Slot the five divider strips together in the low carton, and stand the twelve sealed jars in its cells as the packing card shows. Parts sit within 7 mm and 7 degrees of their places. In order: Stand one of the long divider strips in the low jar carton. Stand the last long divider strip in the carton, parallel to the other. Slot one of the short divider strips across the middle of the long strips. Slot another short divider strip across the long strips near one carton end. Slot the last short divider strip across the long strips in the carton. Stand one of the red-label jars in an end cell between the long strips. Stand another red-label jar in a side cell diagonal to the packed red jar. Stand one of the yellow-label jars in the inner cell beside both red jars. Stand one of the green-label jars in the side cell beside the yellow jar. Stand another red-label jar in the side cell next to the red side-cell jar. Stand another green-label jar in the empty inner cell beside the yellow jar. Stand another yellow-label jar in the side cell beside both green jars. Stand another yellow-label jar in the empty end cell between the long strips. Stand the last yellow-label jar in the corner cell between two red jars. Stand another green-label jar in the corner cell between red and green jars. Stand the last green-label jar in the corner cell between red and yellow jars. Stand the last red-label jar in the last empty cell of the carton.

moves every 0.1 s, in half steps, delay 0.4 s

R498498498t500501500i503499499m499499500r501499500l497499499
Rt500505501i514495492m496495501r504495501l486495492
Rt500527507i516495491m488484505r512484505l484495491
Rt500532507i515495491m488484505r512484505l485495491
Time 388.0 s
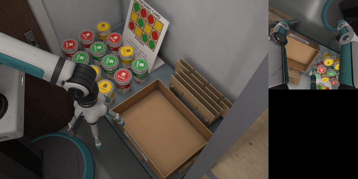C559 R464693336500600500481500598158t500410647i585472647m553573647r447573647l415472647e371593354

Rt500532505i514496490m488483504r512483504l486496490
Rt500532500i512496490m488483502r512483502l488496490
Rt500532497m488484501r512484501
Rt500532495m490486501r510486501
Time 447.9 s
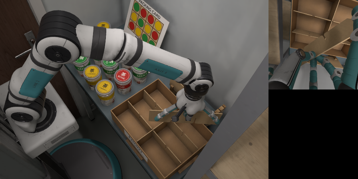C559 R546716352498600502504498600004t500497643i610464630m507511645r493511645l389464629e456607350

R488530482502462498500
R488528482502462500500
R488526482500466500500
R489522484500472500500
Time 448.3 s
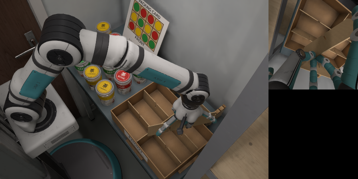C559 R544723348498600503476497597004t500497643i610464630m507511645r493511645l389464629e457608349

R492516489500480500500
R495508493502486498500
hold
R498498498500498500500
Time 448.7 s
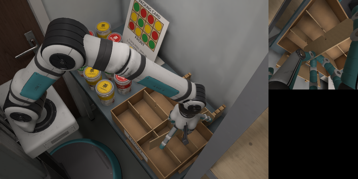C559 R542730344498600503450496587004t500497643i610464630m507511645r493511645l389464629e459609347

hold
hold
R496510499502500502500
R496522499503500504500
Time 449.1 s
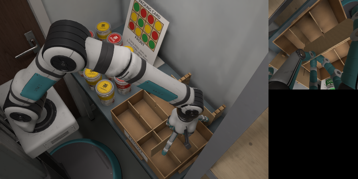C559 R541732343498600504441496581004t500497643i610464630m507511645r493511645l389464629e460610346

R498530498503500504500
R498534500
R496540499
R496544499
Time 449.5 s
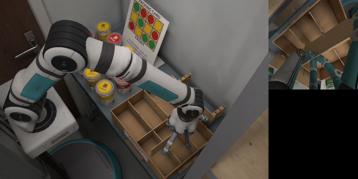C559 R541733343497600504441495580004t500497643i610464630m507511645r493511645l389464629e460610346

R498548498
R498550500
R498552500
R498550500
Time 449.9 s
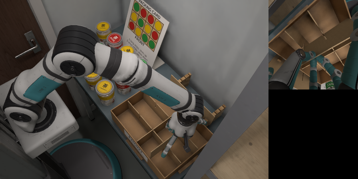C559 R541741343495600505441493580004t500497643i610464630m507511645r493511645l389464629e465614345

R498544500
R498534498
R498524498
R498516500
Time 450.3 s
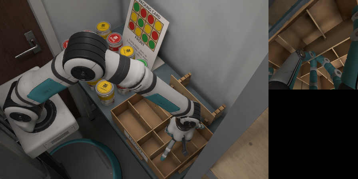C559 R541752343495600505441493580004t500497643i610464630m507511645r493511645l389464629e470619345

R498506500
hold
hold
hold
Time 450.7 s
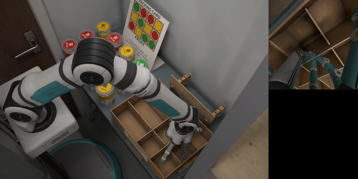C559 R541760342495600505441493580004t500497643i610464630m507511645r493511645l389464629e474623345

hold
hold
Rt500496500m502502500r498502500
hold
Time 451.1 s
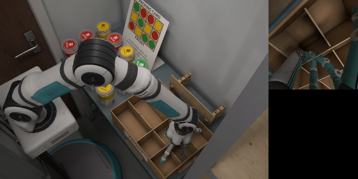C559 R541761342495600505441493580004t500497643i610464630m507511645r493511645l389464629e474624345

Rt500496500m502502500r498502500
Rt500495501m502502500r498502500
Rt500495503m502503501r498503501
Rm502502501
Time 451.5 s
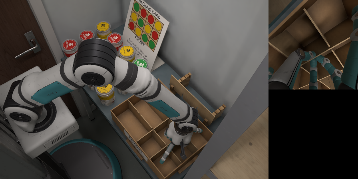C559 R541761342495600505441493580006t500495643i610464630m508512645r492512645l389464629e474624345

Rr499501501
hold
Rm500500501r500499501
hold
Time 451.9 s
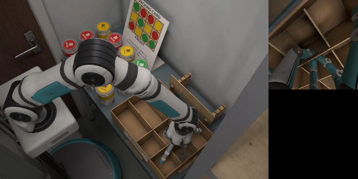C559 R541761342495600505441493580015t500489645i610464630m510514645r490514645l389464629e474624345

Rr500500501
hold
R498496500
R498480500
R498458500
R498434500
R499418504500504500500
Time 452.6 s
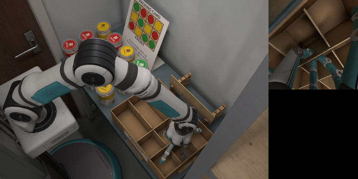C559 R541761342495600505441493580017t500488646i610464630m511515647r489515647l389464629e474624345

R510422520498514500500
R523438536498526502500
R531458547498534502500
R534472550498538500500
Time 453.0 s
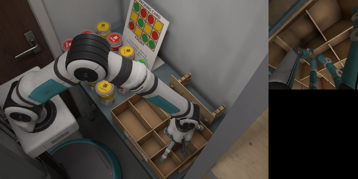C559 R541753343496600505441493580017t500488646i610464630m511515647r489515647l389464629e470620345

R535478552498538500500
R533478553498538500500
R533478553498538500500
R534478550498538500500
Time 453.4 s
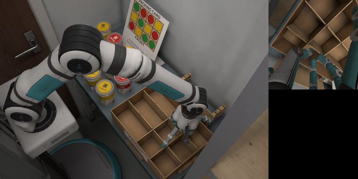C559 R546739351496600504459494591017t500488646i610464630m511515647r489515647l389464629e467616348

R534480550498538500500
R532480551498538498500
R527484546498540498500
R520490541498540498500
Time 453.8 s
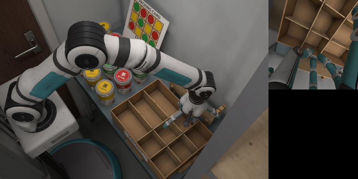C559 R554735362496600504486496599017t500488646i610464630m511515647r489515647l389464629e469618353

R511498535500538500500
R504504530500538500500
R499506527498538498500
R499506527498538498500
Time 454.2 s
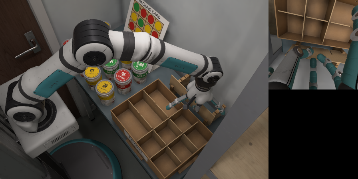C559 R560732372498600502515498599017t500488646i610464630m511515647r489515647l389464629e472621358

R499506525500538498500
R499508525500538498500
R497508525498538500500
R499508525498538500500
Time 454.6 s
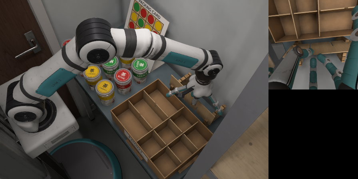C559 R561733379499600501542499591017t500488646i610464630m511515647r489515647l389464629e473623362

R498506523500534498500
R498504521500530498500
R499502515500522500500
R500502508500514500500
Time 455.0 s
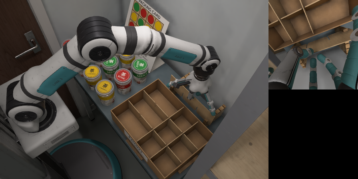C559 R561735385499600500566500575017t500488646i610464630m511515647r489515647l389464629e473624364

hold
R498500500500502500500
R498498498
hold
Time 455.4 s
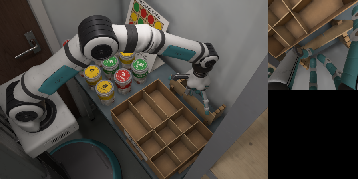C559 R562736389500600500580500561017t500488646i610464630m511515647r489515647l389464629e474626367

R498500498
R498508498
R497516496
R497520496
R497520496
R498518498500498498500
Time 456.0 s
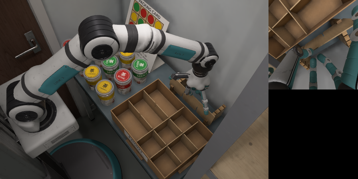C559 R562736389500600500581500559017t500488646i610464630m511515647r489515647l389464629e474626367

R498514498
hold
hold
hold
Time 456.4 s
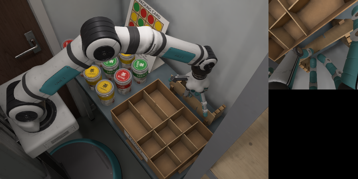C559 R561741389500600500581500559017t500488646i610464630m511515647r489515647l389464629e475628367

Rt500508496m498497499r503496499
Rm496495497r504495497
Rt500508496m496495497r504495497
Rt500507497m496495497r504495497
Rm497495497r503495497
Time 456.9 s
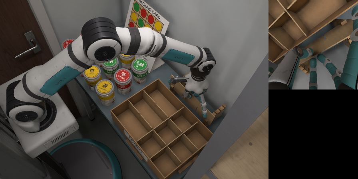C559 R561743389500600500580500560017t500488646i610464630m511515647r489515647l389464629e476628367

Rm497495497r503494497
hold
Rm497495497
hold
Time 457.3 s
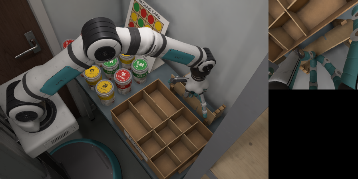C559 R561743389500600500580500560006t500495643i610464630m508512645r492511645l389464629e476628367

Rt500505497m498495497
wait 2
R495484497
R493464495
R493436497
R491420498500498500500
R473432495500486502500
